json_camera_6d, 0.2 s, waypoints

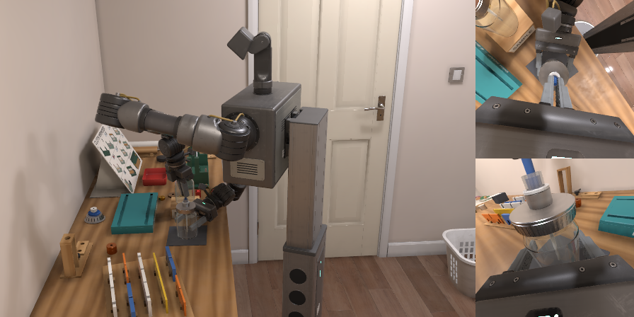R -200 247 2002, -68 48 -55, -71 -25 66, 79. L -197 129 1962, 18 86 48, 64 27 -72, 6. Base. Camera 1016, -1 -93 -37
{"right": {"position": [-0.200, 0.247, 2.002], "rotation": [-0.182, -0.838, -0.514, -0.708, -0.251, 0.660], "gripper": 0.079}, "left": {"position": [-0.197, 0.129, 1.962], "rotation": [0.745, -0.437, 0.505, 0.644, 0.272, -0.715], "gripper": 0.006}, "base": [0.000, 0.000, 0.000]}

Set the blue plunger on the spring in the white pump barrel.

{"right": {"position": [-0.200, 0.247, 2.002], "rotation": [-0.185, -0.835, -0.519, -0.708, -0.253, 0.659], "gripper": 0.071}, "left": {"position": [-0.197, 0.135, 1.963], "rotation": [0.745, -0.434, 0.507, 0.644, 0.270, -0.716], "gripper": 0.000}, "base": [0.000, 0.000, -0.001]}
